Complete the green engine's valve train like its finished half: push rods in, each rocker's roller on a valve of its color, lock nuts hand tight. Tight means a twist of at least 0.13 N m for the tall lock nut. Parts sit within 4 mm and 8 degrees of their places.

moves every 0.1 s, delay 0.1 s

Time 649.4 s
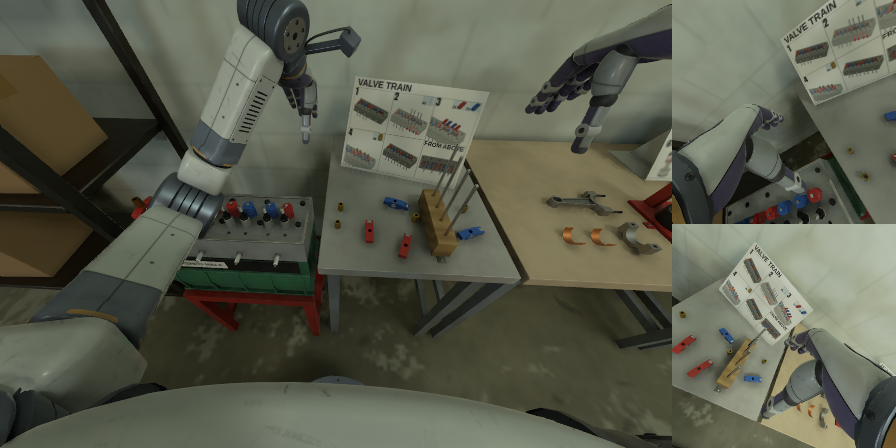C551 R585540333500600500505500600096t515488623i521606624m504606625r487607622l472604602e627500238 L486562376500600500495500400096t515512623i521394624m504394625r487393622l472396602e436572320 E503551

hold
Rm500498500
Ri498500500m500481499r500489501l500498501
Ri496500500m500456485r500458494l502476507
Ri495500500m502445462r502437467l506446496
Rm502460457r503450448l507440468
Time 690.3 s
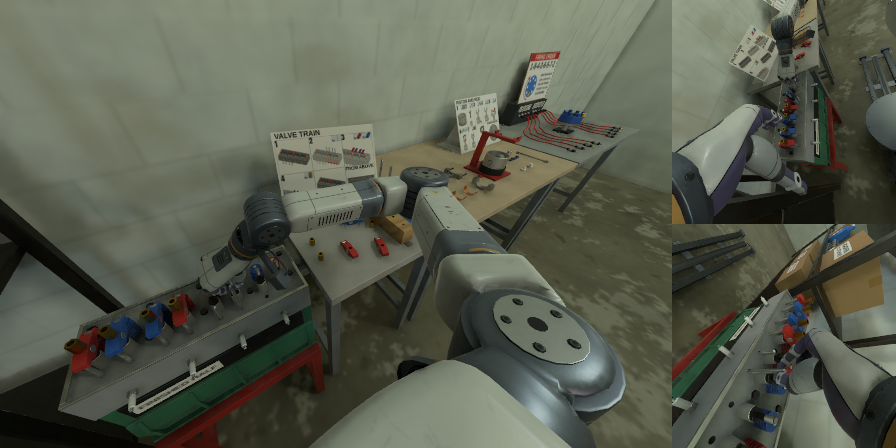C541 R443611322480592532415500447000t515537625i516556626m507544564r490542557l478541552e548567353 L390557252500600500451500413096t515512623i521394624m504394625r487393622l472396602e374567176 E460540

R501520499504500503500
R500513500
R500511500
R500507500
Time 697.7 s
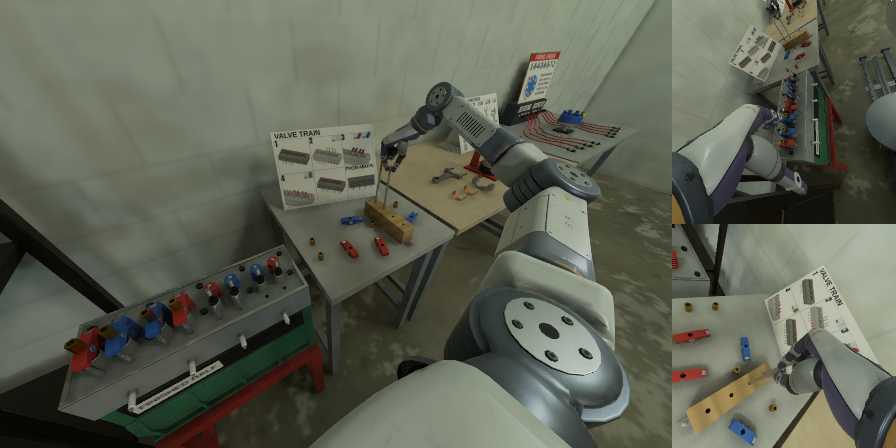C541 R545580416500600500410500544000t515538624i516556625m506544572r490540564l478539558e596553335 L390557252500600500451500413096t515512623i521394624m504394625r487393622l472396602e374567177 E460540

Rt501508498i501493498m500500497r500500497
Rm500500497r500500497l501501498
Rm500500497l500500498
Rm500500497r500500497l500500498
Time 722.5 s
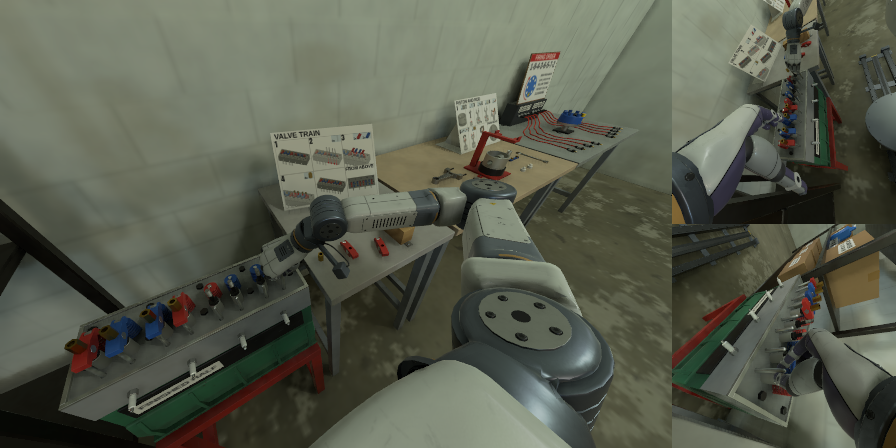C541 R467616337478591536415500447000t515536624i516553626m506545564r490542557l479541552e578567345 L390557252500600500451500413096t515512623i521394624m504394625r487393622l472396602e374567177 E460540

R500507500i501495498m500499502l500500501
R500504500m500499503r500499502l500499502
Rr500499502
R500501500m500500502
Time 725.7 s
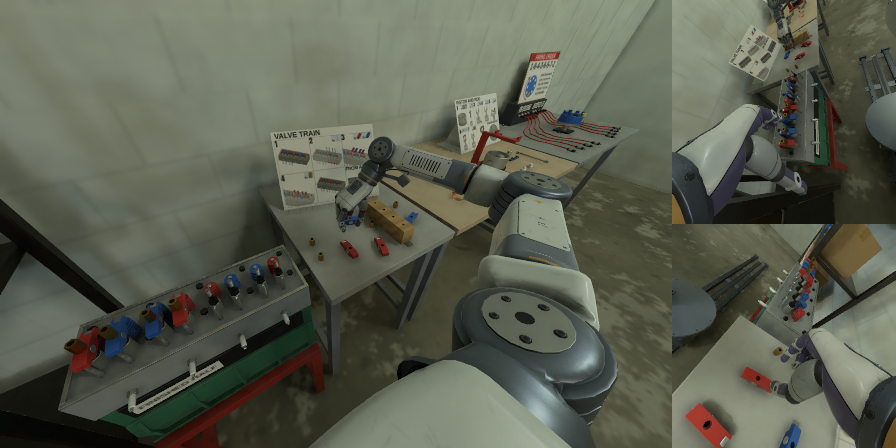C541 R513612377500600499414499450020t515522625i515571625m506543574r490540566l479539560e591561338 L390557252500600500451500413096t515512623i521394624m504394625r487393622l472396602e374567176 E460540

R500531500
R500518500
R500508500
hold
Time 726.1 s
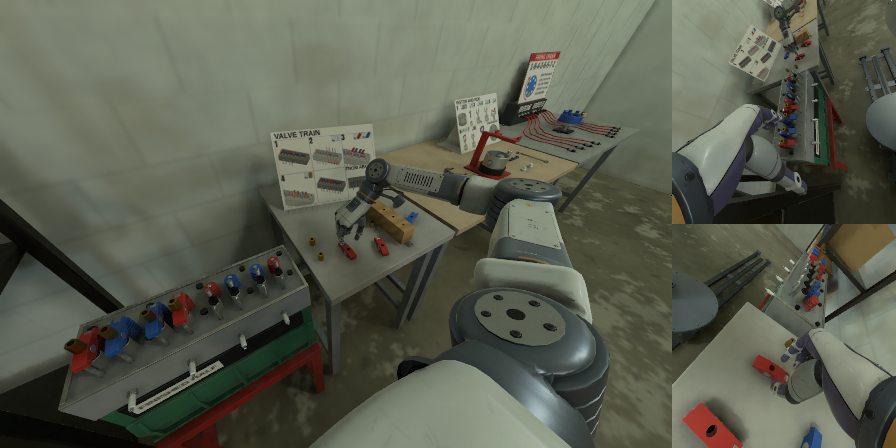C541 R513623377500600500414500450020t515522625i515571625m506543574r490540566l479539560e591563338 L390557252500600500451500413096t515512623i521394624m504394625r487393622l472396602e374567176 E460540

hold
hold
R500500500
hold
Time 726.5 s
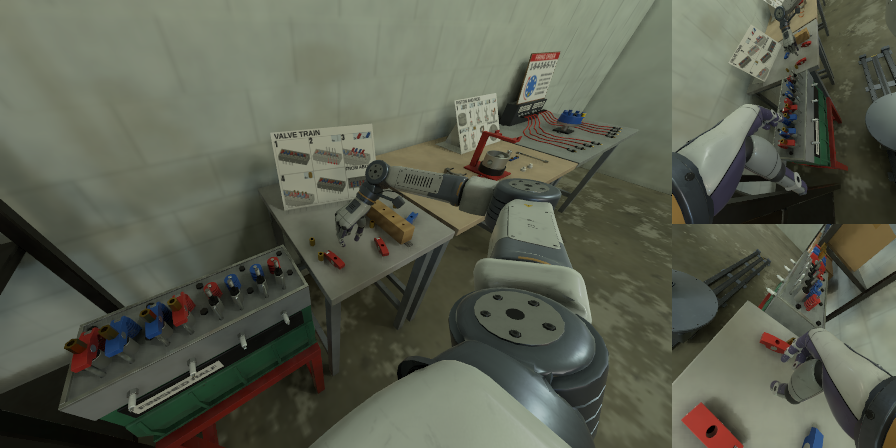C541 R513623377500600500413500450020t515522625i515571625m506543574r490540566l479539560e591563338 L390557252500600500451500413096t515512623i521394624m504394625r487393622l472396602e374567177 E460540

hold
R496483496500499500500
R489470491500496500500
R477479480500491500500e492496506
R468499472500487500500
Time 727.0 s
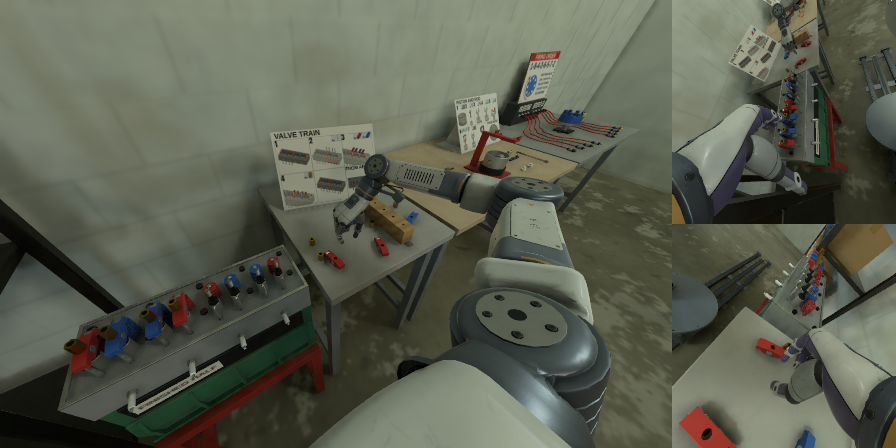C541 R508616373500600500417500444020t515522625i515571625m506543574r490540566l479539560e589562340 L390557252500600500451500413096t515512623i521394624m504394625r487393622l472396602e374567177 E460540

R474516478500489500500
R487524489
R496519496500498500500
R500508499
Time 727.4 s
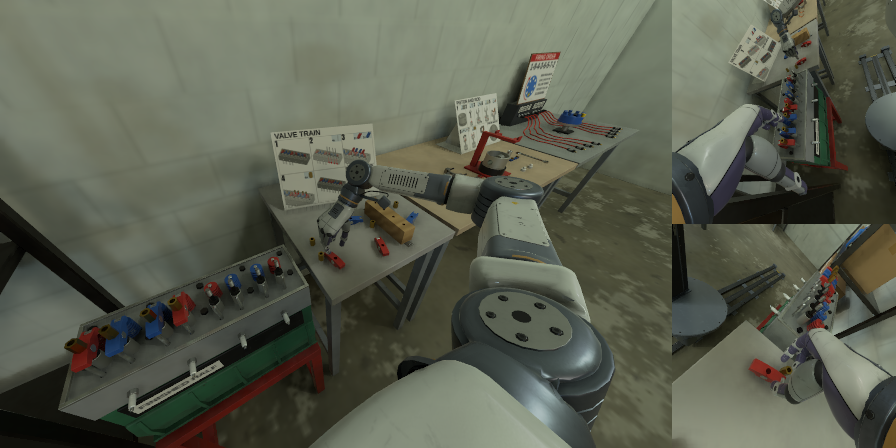C541 R501622366500600500423500436020t515522625i515571625m506543574r490540566l479539560e585565342 L390557252500600500451500413096t515512623i521394624m504394625r487393622l472396602e374567177 E460540

hold
R499501500
hold
hold
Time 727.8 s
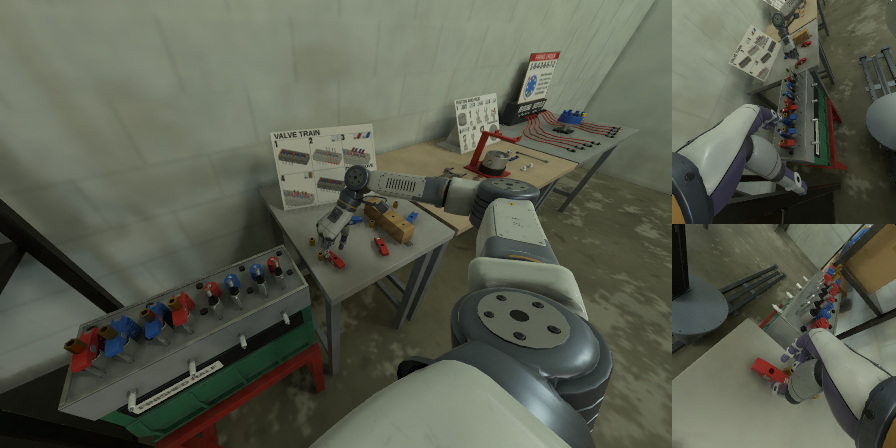C541 R501624366500600500423500436020t515522625i515571625m506543574r490540566l479539560e585565342 L390557252500600500451500413096t515512623i521394624m504394625r487393622l472396602e374567177 E460540

hold
R500509499
R499517498
R499520498499500500500
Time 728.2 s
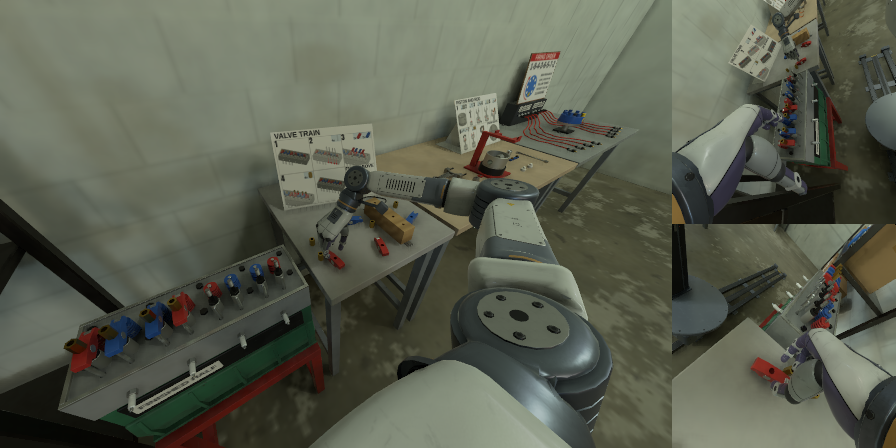C541 R501626366500600500423500436020t515522625i515571625m506543574r490540566l479539560e584566342 L390557252500600500451500413096t515512623i521394624m504394625r487393622l472396602e374567177 E460540

R499517499
R500510499
hold
hold
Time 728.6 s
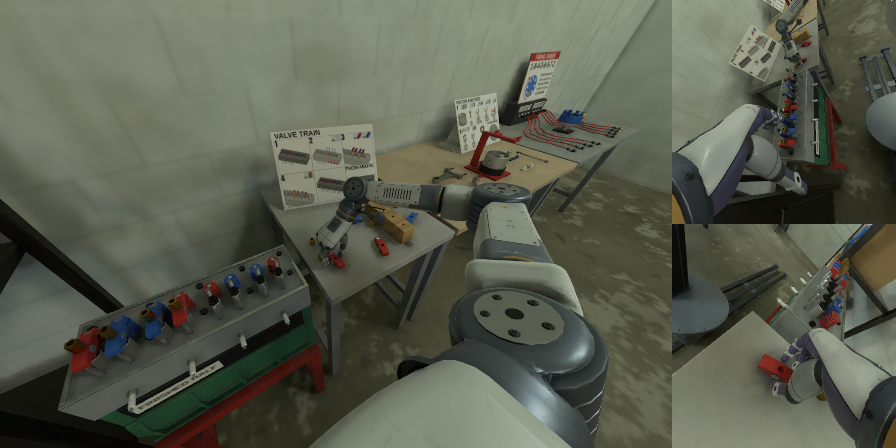C541 R500632365500600500423500436020t515522625i515571625m506543574r490540566l479539560e583567342 L390557252500600500451500413096t515512623i521394624m504394625r487393622l472396602e374567177 E460540

Rt500506500i500496500
hold
Rt500506500i500496500
Rt500505500i500496500
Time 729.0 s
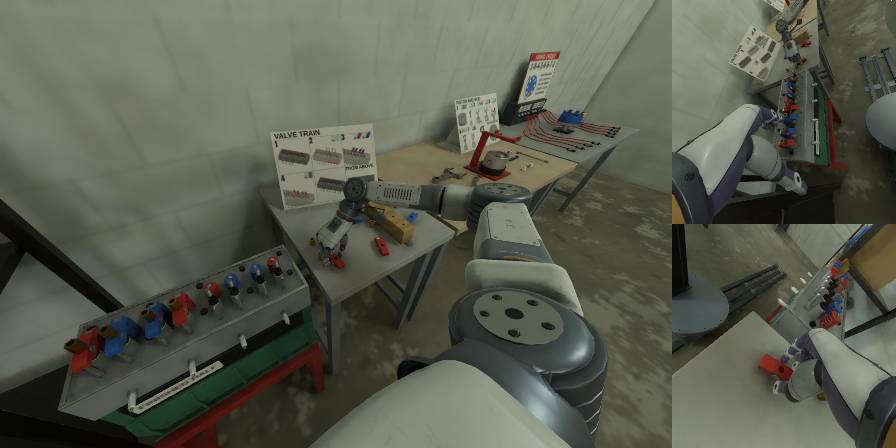C541 R500632365500600500423500436014t515527625i516568625m506543574r490540566l479539560e584567342 L390557252500600500451500413096t515512623i521394624m504394625r487393622l472396602e374567177 E460540

Rt500500499i500496500
Rt500499500i500495500
Ri500495500
Rt500502499i500497499
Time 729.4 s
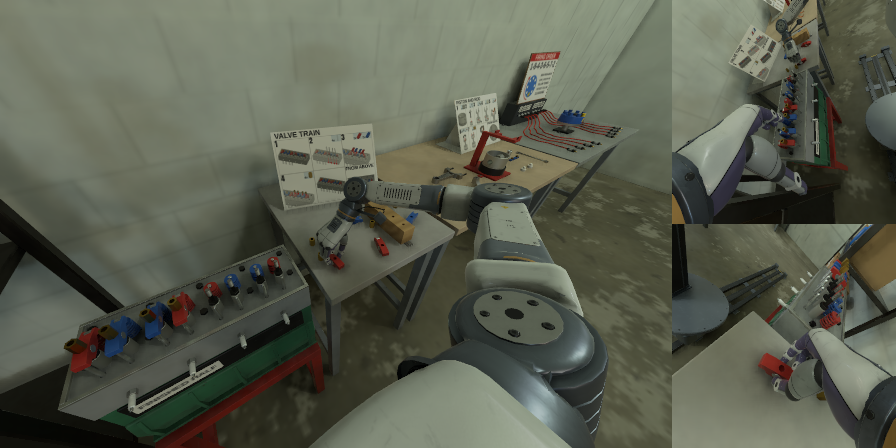C541 R500632365500600500423500436011t515528624i516564626m506543574r490540566l479539560e584567342 L390557252500600500451500413096t515512623i521394624m504394625r487393622l472396602e374567177 E460540

Rt501511497i501491497m500500498r500500498l500500498
Rt502518495i503485494m500500497r500500497l501500497
Rt502519494i503483493m500500497r500500497
Ri503482493m500500497r500500497l501501497
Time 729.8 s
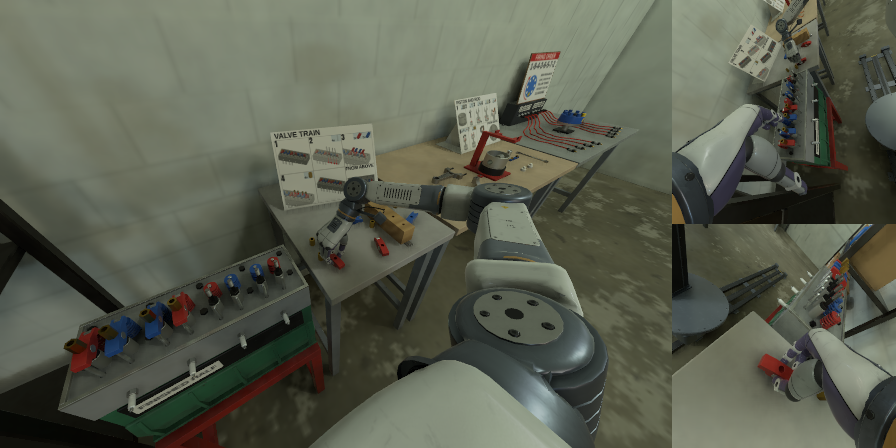C541 R500632365500600500423500436007t515530624i516562625m506543572r490540564l479539557e584567342 L390557252500600500451500413096t515512623i521394624m504394625r487393622l472396602e374567177 E460540

Ri502483494m500500497r500500497
Rm500500497r500500497l500500498
Rm500500497r500500497l500500498
R500498500
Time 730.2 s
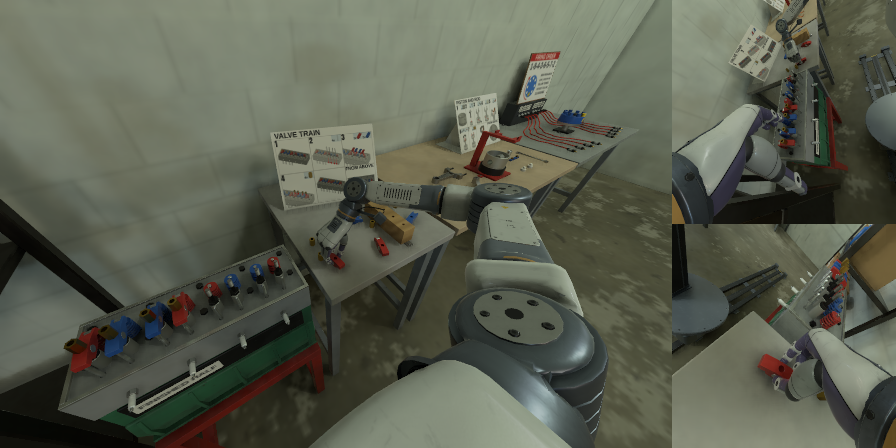C541 R500632365500600500423500436007t515530624i516562625m507544568r490540560l479540555e584567342 L390557252500600500451500413096t515512623i521394624m504394625r487393622l472396602e374567177 E460540

R500490500m500500497r500501497l500501498
R500479500
R500465500m500500497l500501498
R499454500
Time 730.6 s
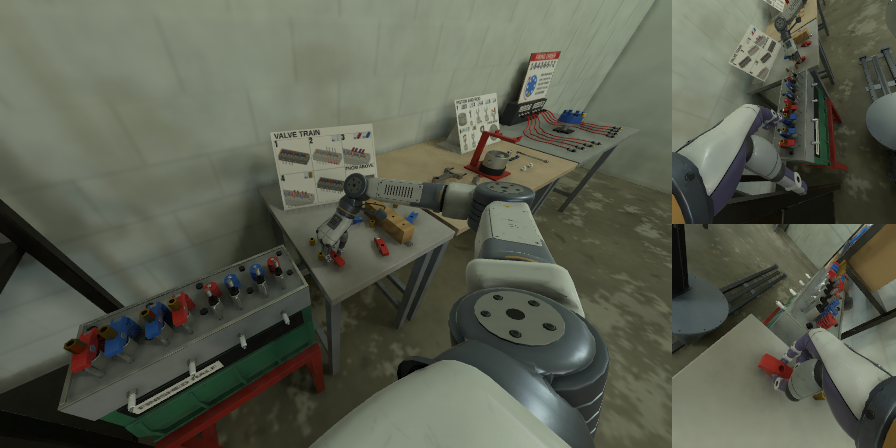C541 R500626365500600500423500436007t515531624i516562625m507544565r490541557l479540552e585565342 L390557252500600500451500413096t515512623i521394624m504394625r487393622l472396602e374567176 E460540

R499447500m500501498r500501499l500501499e503485500
R497447498e501485501
R490448494500501500500
R480452488r499502499
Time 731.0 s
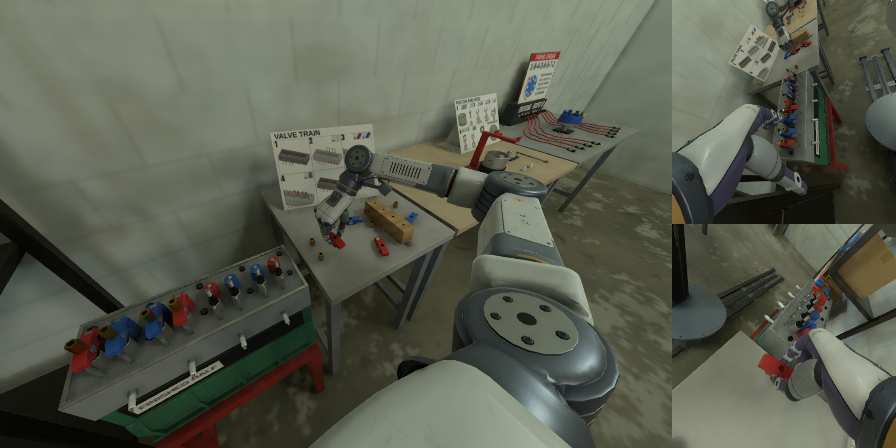C541 R499604365500600500423500436008t515531624i516562625m507545563r490542556l478542551e584560342 L390557252500600500451500413096t515512623i521394624m504394625r487393622l472396602e374567177 E460540

R468465481500502500500
R459479475500503500500
R454490472500503500500
R453495472500503500500e469499513
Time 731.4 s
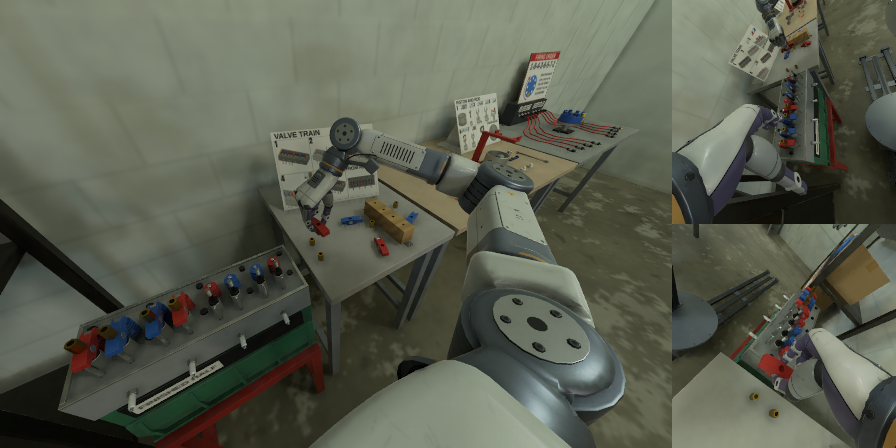C541 R483591355500600500421500439008t515531624i516562625m507545563r490543556l478542551e575559347 L390557252500600500451500413096t515512623i521394624m504394625r487393622l472396602e374567177 E460540

R453498471500503501500e467497512
R453498470501503501500
R453498471501504501500
R453498471500504501500
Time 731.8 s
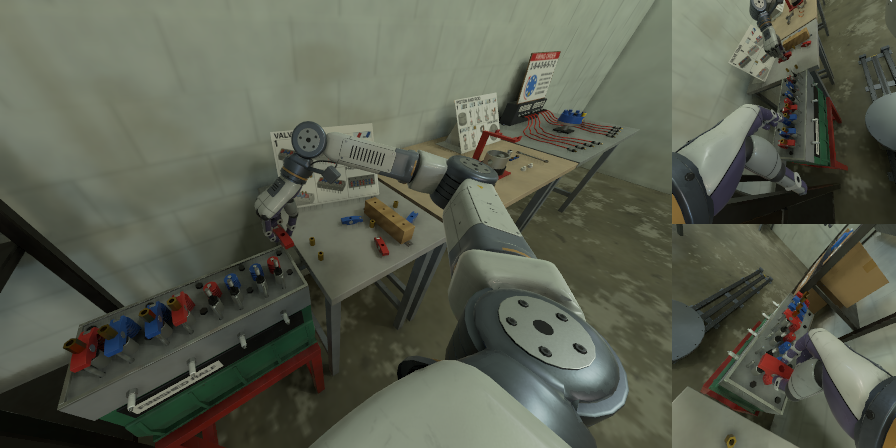C541 R462589342500600501418500443008t515531624i516562625m507545563r490543556l478542551e560558352 L390556252500600500451500413096t515512623i521394624m504394625r487393622l472396602e374567177 E460540

R453498471500503501500
R453498472500503501500e455496504
R452498471501503501500e456493502
R454499472501503501500
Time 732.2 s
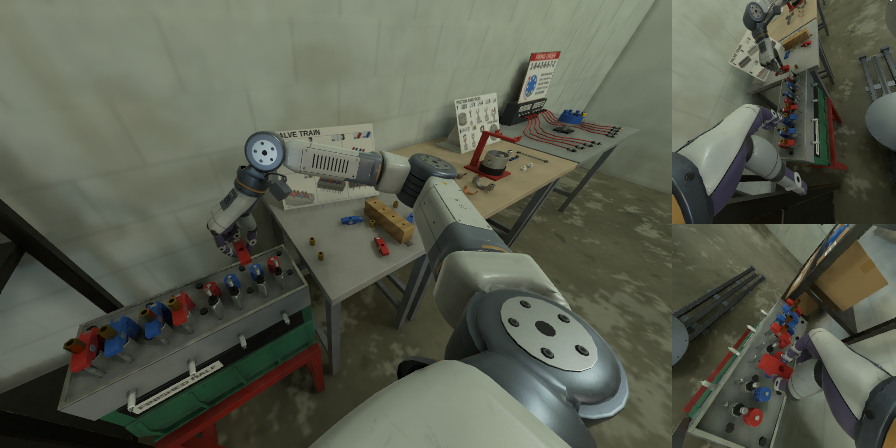C541 R445589331499600501416500446008t515531624i516562625m507545563r490543556l478542551e541557354 L390557252500600500451500413096t515512623i521394624m504394625r487393622l472396602e374567176 E460540

R463505477500503501500
R473511483500502501500
R486517491
R494520496500501500500
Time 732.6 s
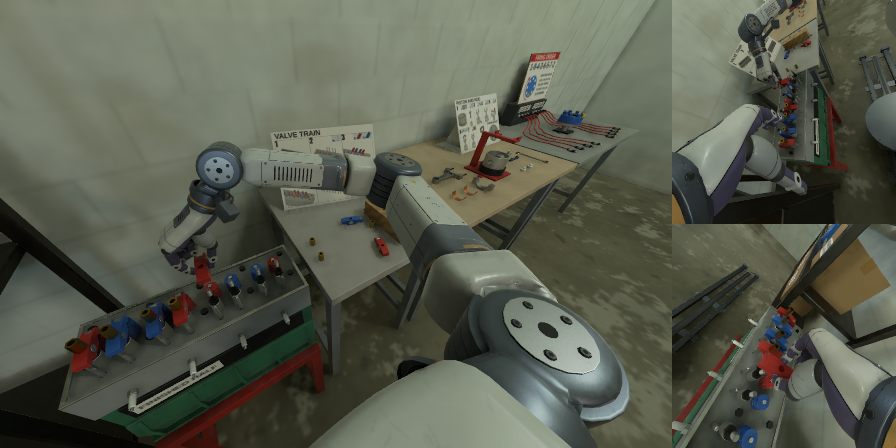C541 R430592323499600502414500449008t515531624i516562625m507545563r490543556l478542551e529558353 L390557252500600500451500413096t515512623i521394624m504394625r487393622l472396602e374567177 E460540

R499520499
R499517500
R500511500
R500505500
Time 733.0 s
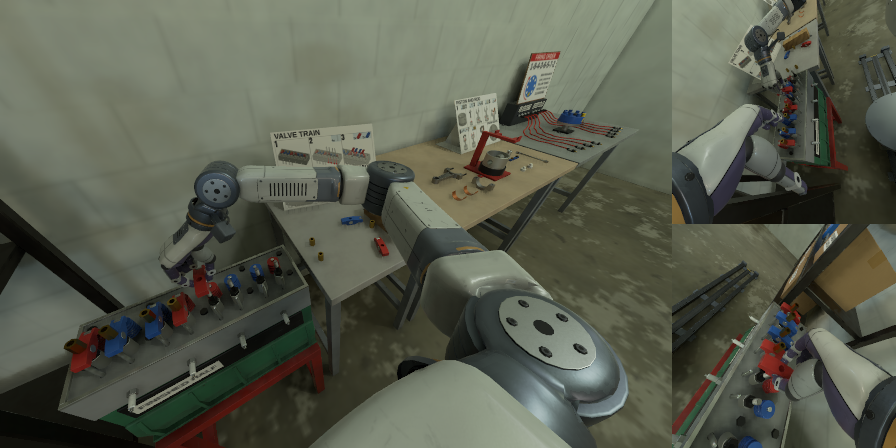C541 R429600322499600502413500450008t515531624i516562625m507545563r490543556l478542551e528562352 L390557252500600500451500413096t515512623i521394624m504394625r487393622l472396602e374567176 E460540

hold
hold
R500500500
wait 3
R500502500500499500500
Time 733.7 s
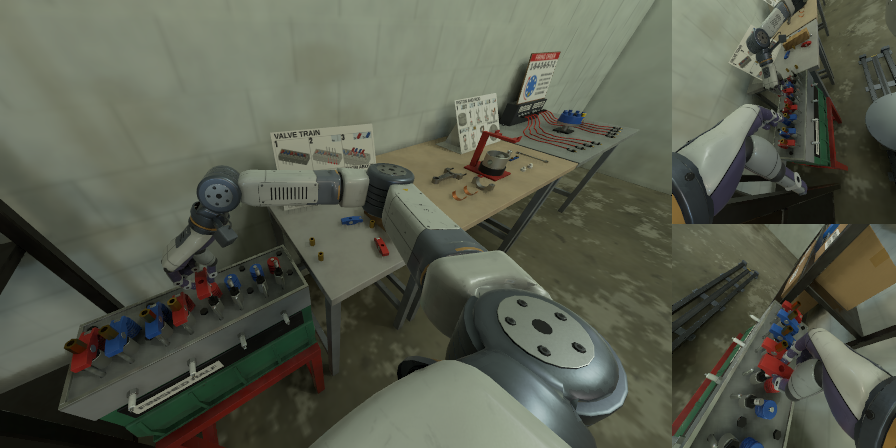C541 R429601322499600502413500450008t515531624i516562625m507545563r490543556l478542551e529562352 L390557252500600500451500413096t515512623i521394624m504394625r487393622l472396602e374567177 E460540

R500505501500498500500
R500506501500498500500
R500505501
R500504500e500500500
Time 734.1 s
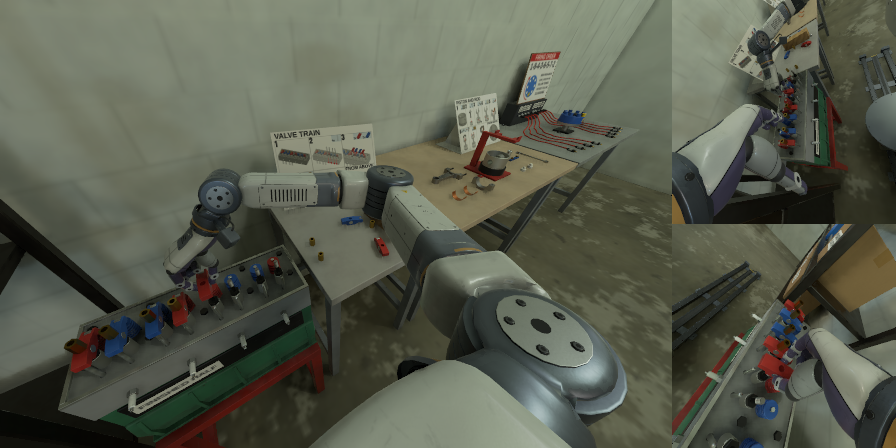C541 R429603322499600502415500448008t515531624i516562625m507545563r490543556l478542551e528564352 L390557252500600500451500413096t515512623i521394624m504394625r487393622l472396602e374567176 E460540

R500504500e500500500
R500502500e500500500
R500501500e500499500
hold
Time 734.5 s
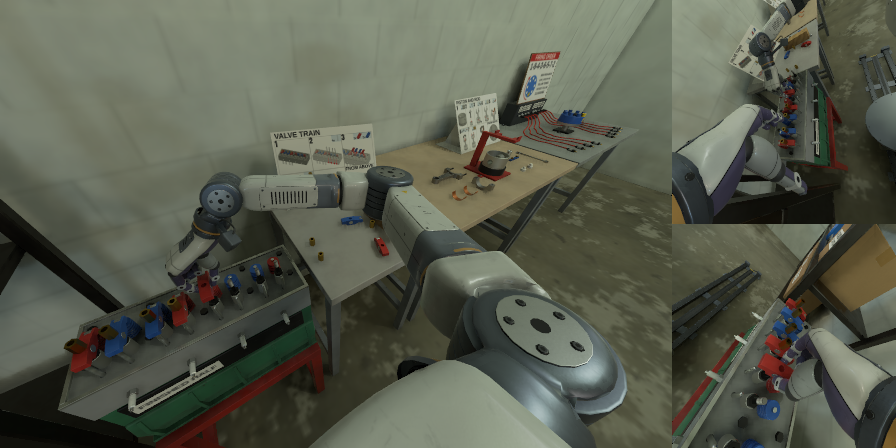C541 R429605322499600502415500448008t515531624i516562625m507545563r490543556l478542551e529564352 L390557252500600500451500413096t515512623i521394624m504394625r487393622l472396602e374567176 E460540

R500500500 L500500500
hold
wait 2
R500507500
R500514500
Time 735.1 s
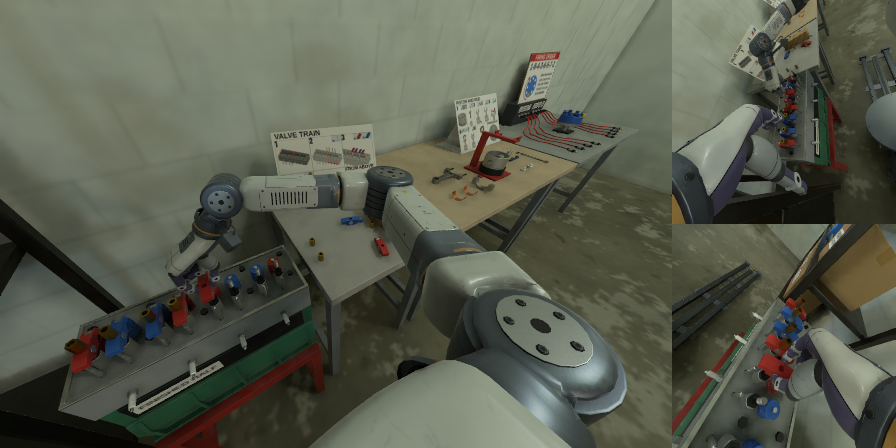C541 R429605322499600502415500448008t515531624i516562625m507545563r490543556l478542551e529564352 L390557252500600500451500413096t515512623i521394624m504394625r487393622l472396602e374567176 E460540

R500517500
R500516500
R501511499
R501506499
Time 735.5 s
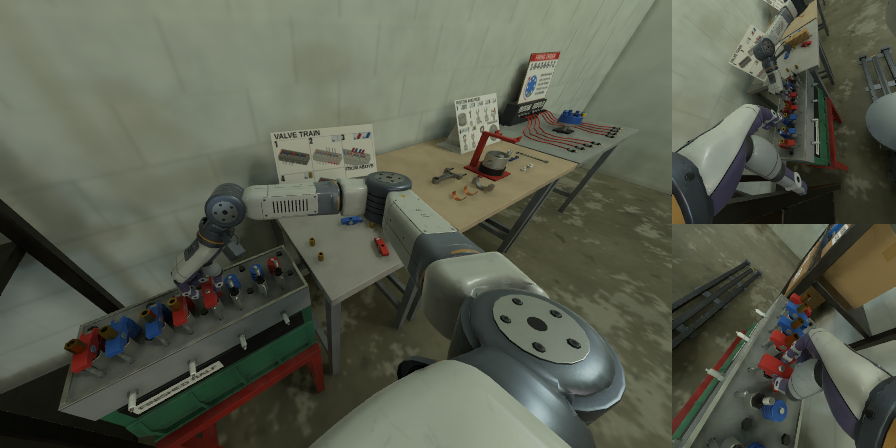C541 R429612322499600502415500448008t515531624i516562625m507545563r490543556l478542551e529568352 L390557252500600500451500413096t515512623i521394624m504394625r487393622l472396602e374567176 E460540

R500503500
R500503500
hold
hold
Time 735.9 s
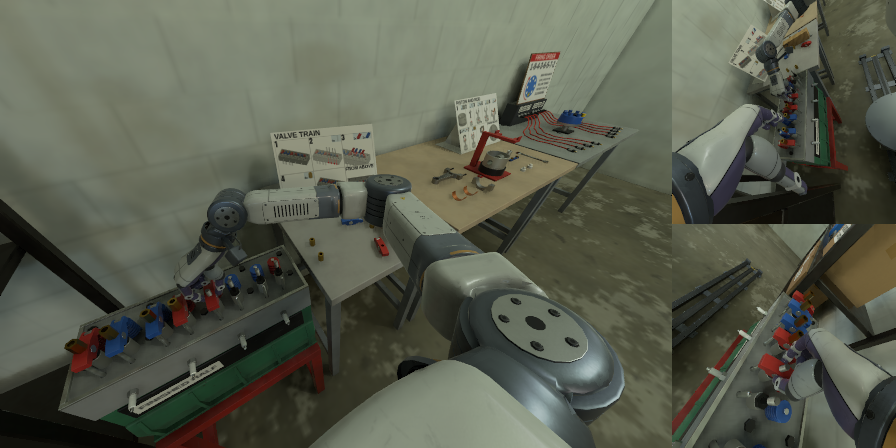C541 R429614322499600502415500448008t515531624i516562625m507545563r490543556l478542551e529568352 L390557252500600500451500413096t515512623i521394624m504394625r487393622l472396602e374567176 E460540

hold
R500501500
hold
hold
R500501500500499500500t501513496i502486495
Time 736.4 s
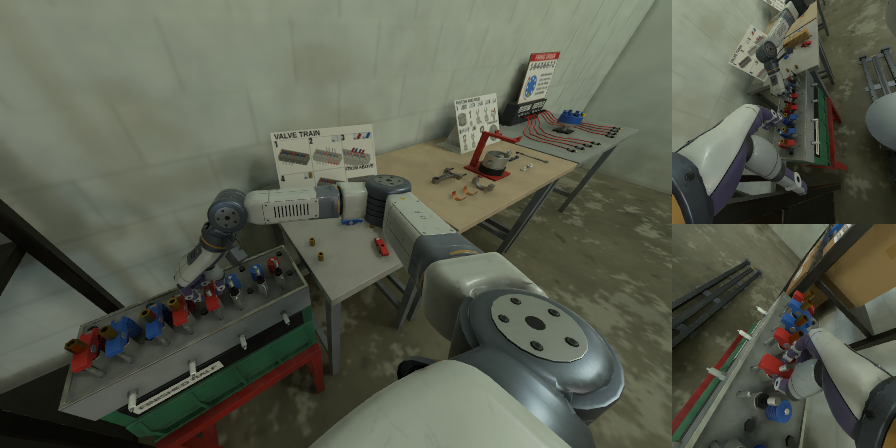C541 R429614322499600502415500448008t515531624i516562625m507545563r490543556l478542551e529568352 L390557252500600500451500413096t515512623i521394624m504394625r487393622l472396602e374568176 E460540

Rt500504499i500495499
Rt500499500i500501500
R500499500t500497500i500503500
R500491500t500496500i500505500
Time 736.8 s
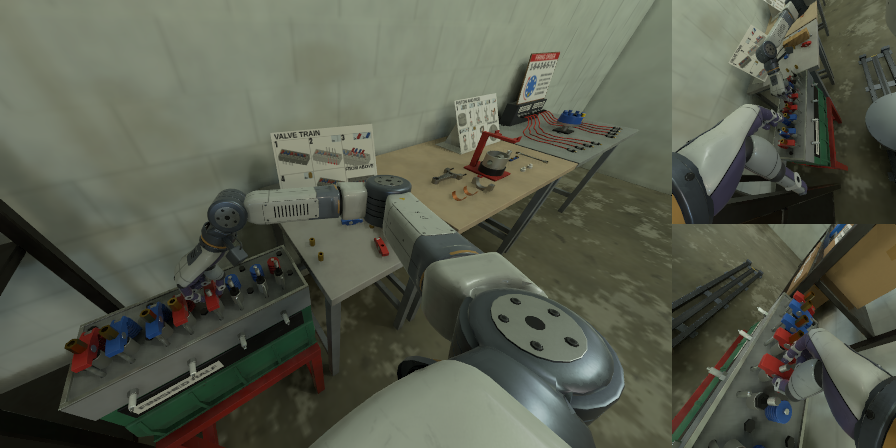C541 R429614322499600502415500447011t515528624i515564625m507545563r490543556l478542551e529568352 L390557252500600500451500413096t515512623i521394624m504394625r487393622l472396602e374567177 E460540

R500480500
R500467500m500499502r500499502l500499501e498483502
R503459502500501500500t500497500i500503500m500499506r500498504l500499504e502477503
R515460510500504500500i500503500m500499508r501497505l500499503
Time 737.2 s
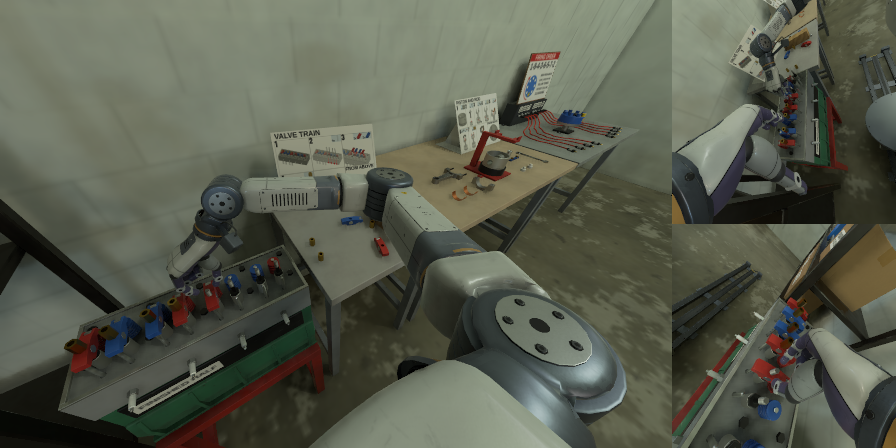C541 R430601323499600502415500448016t515525624i515568625m507544565r490542558l478541552e529562353 L390557252500600500451500413096t515512623i521394624m504394625r487393622l472396602e374567177 E460540

R530470520499507500500i500503500m500499507r500499506l501499505
R542483528499510500500m500500505
R547494531499511500500t501499500r500500504l500500503
R549500532500511500500l500500502e556498496
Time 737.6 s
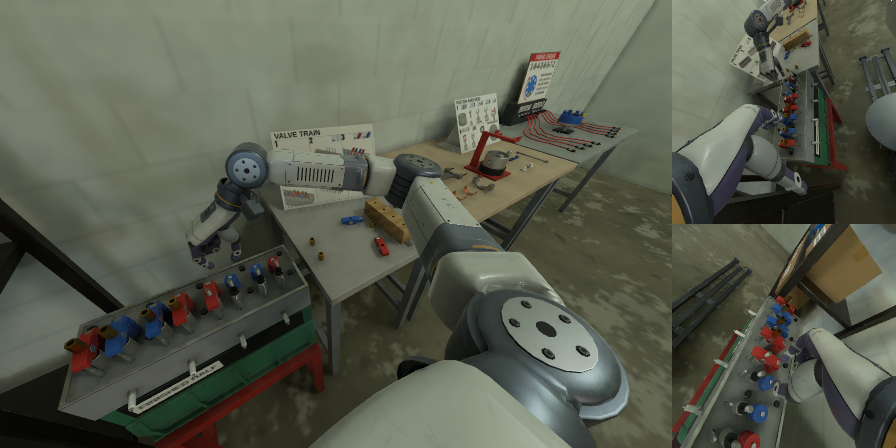C541 R445592333498600501409499459019t515523624i515571625m507543573r490541564l478540557e547558354 L390556252500600500451500413096t515512623i521394624m504394625r487393622l472396602e374567177 E460540

R549501532500512499500m499500501r500500502e556498492
R549500532499512499500t500499501e552496489
R548500531499511500500r500500501l501500501
R549500532500511500500
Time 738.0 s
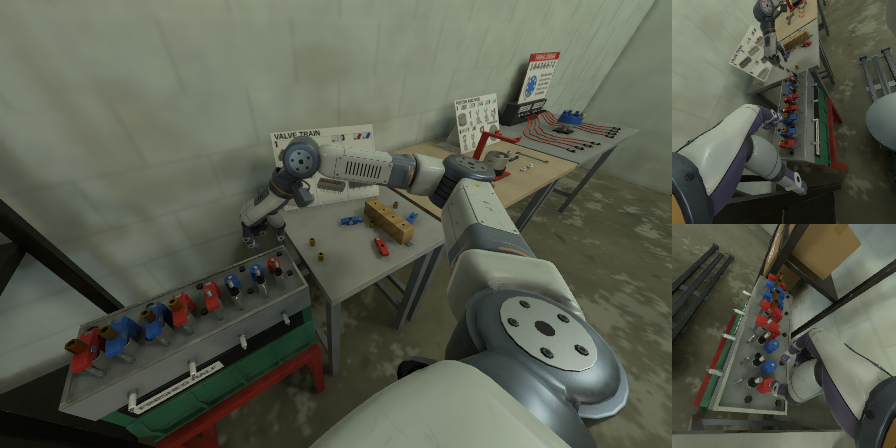C541 R469592348498600501403498478020t515522625i515571625m506543574r490540566l479540559e570557349 L390556252500600500451500413096t515512623i521394624m504394625r487393622l472396602e374567177 E460540

R548500532500511499500l500499501
R549501532500512499500
R549500532500512500500
R549500533500512500500
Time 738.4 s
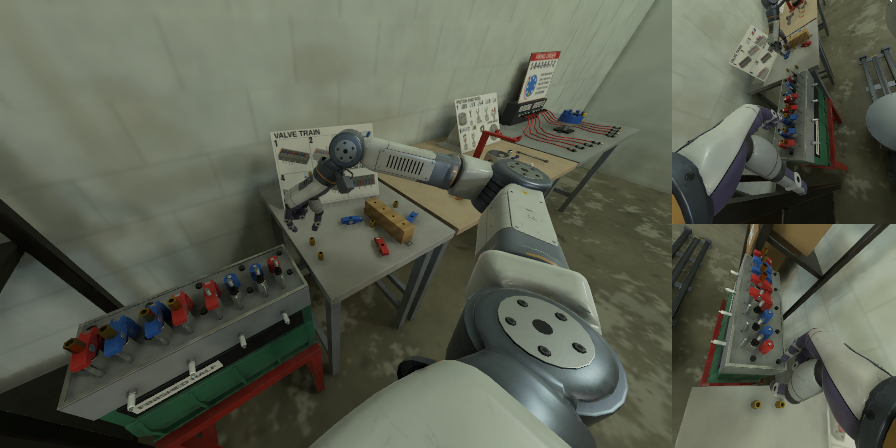C541 R487592361499600501400499493020t515522625i515571625m506543574r490540566l478539560e589556340 L390556252500600500451500413096t515512623i521394624m504394625r487393622l472396602e374567177 E460540

R548500532499511499500
R548500532500511499500
R548500532500512500500
R549500532500512500500
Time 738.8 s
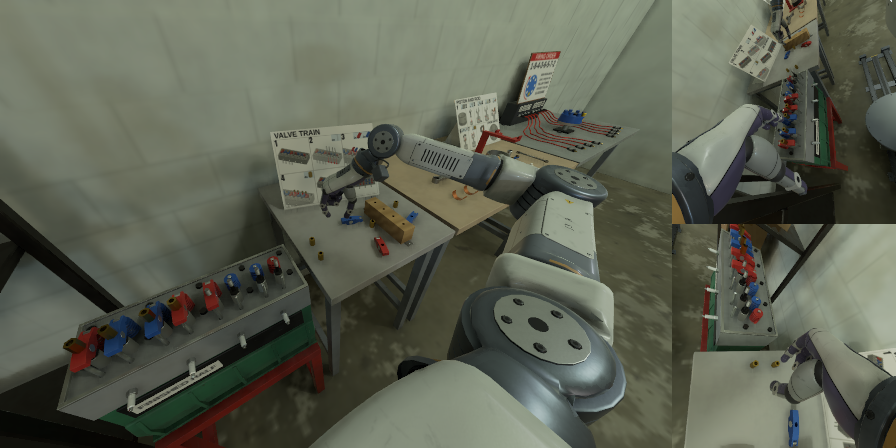C541 R508592374499600501401499510020t515522625i515571625m506543574r490540566l478539560e601555331 L390556252500600500451500413096t515512623i521394624m504394625r487393622l472396602e374567177 E460540

R549500532500511500500
R549501532500511499500
R548500532500512499500
R548500532500512499500
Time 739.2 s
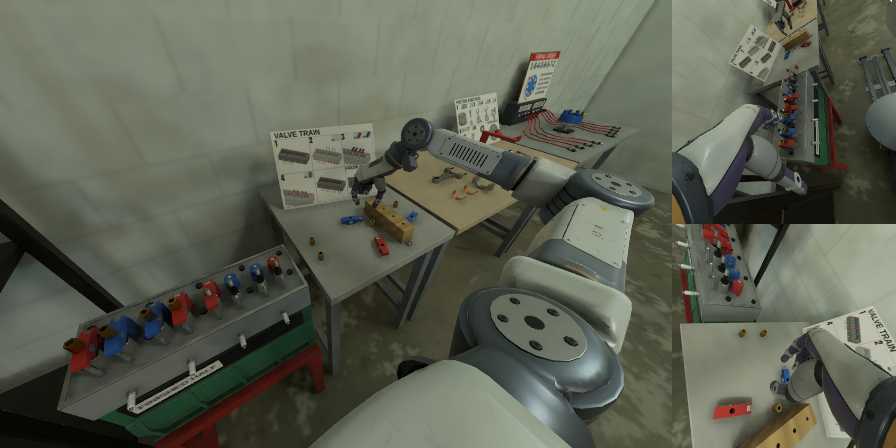C541 R529592388499600500404499527020t515522625i515571625m506543574r490540566l478539560e607553324 L390556252500600500451500413096t515512623i521394624m504394625r487393622l472396602e374567177 E460540

R549500532500512500500
R549501532500512500500
R549501533500512499500
R548500532500511499500
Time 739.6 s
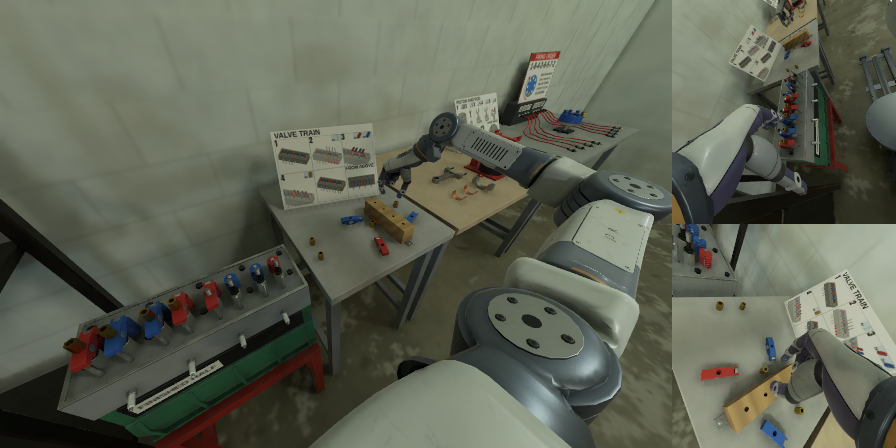C541 R550592402499600500410499543020t515522625i515571625m506543574r490540566l478539560e609552322 L390556252500600500451500413096t515512623i521394624m504394625r487393622l472396602e374567177 E460540

R548501532500511499500
R546508530500511500500
R541517527500510500500
R530530520500507499500
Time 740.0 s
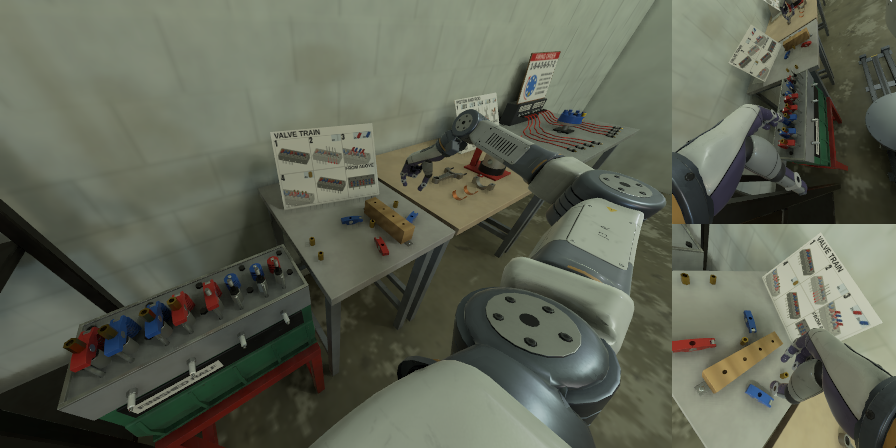C541 R571597416499600499419500558020t515522625i515571625m506543574r490540566l478539560e606553325 L390556252500600500451500413096t515512623i521394624m504394625r487393622l472396602e374567177 E460540

R517539512501504499500
R507545505501502499500
R502545501
R500540500
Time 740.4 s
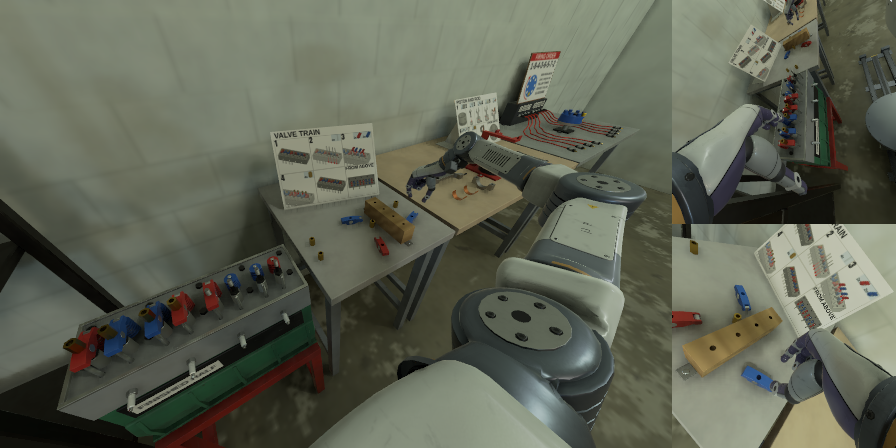C541 R574616418500600500420500560020t515522625i515571625m506543574r490540566l478539560e605555326 L390556252500600500451500413096t515512623i521394624m504394625r487393622l472396602e374567177 E460540

R500533500
R500520500
R500509500
hold
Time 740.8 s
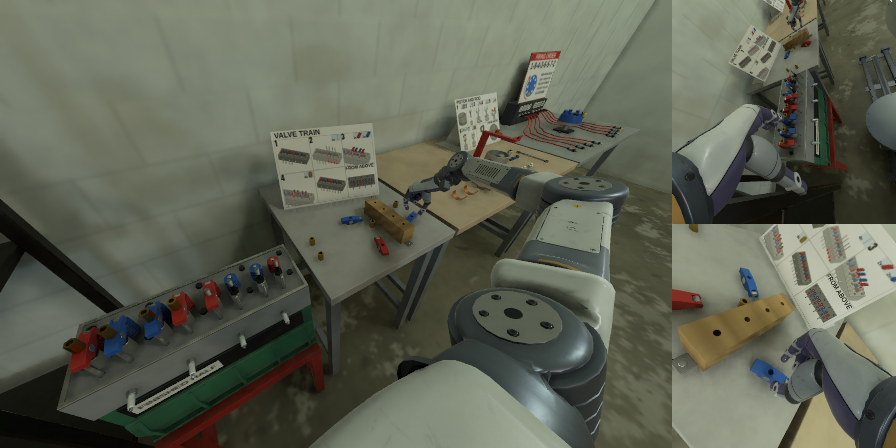C541 R574623418500600500420500560020t515522625i515571625m506543574r490540566l478539560e604556327 L390556252500600500451500413096t515512623i521394624m504394625r487393622l472396602e374567177 E460540

hold
R500500500
R500501500
hold
hold
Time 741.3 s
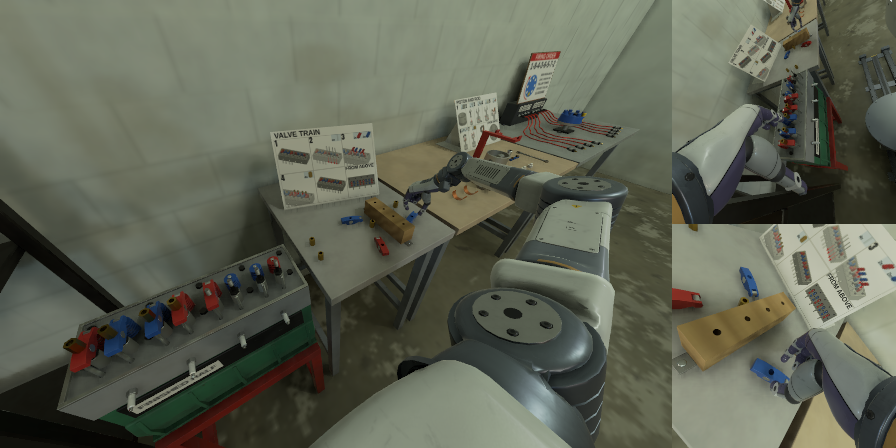C541 R574623418500600500420500560020t515522625i515571625m506543574r490540566l478539560e604556328 L390556252500600500451500413096t515512623i521394624m504394625r487393622l472396602e374567177 E460540

hold
R499509500
R499517500
R499520500
R500516500
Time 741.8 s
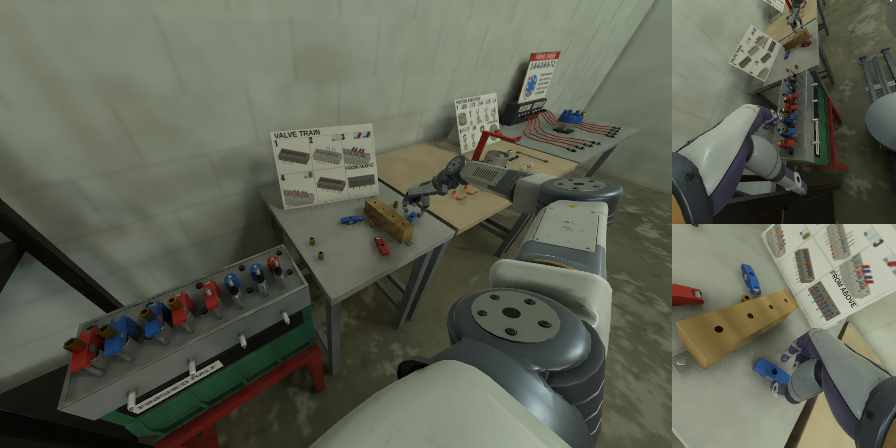C541 R574628418500600500420500560020t515522625i515571625m506543574r490540566l478539560e603557329 L390556252500600500451500413096t515512623i521394624m504394625r487393622l472396602e374567177 E460540

R499509499
R500503499
hold
Rt500506500i500496500
